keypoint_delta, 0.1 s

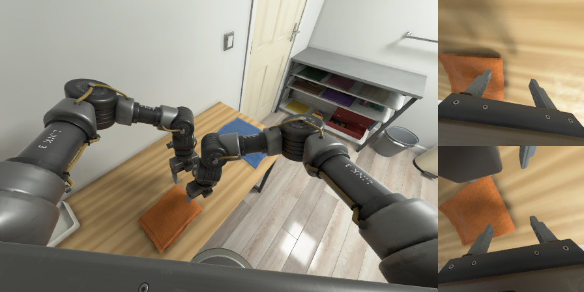R -85 627 264, -25 97 2, 78 19 60, 78. L -151 627 348, -11 98 -17, 78 19 59, 81. Base. Head 5 50. Camera 706, 0 77 64, 100 0 0

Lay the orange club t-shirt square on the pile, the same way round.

R508505505523501508459493467 L501505502459493466526501509 B500500500 E500500
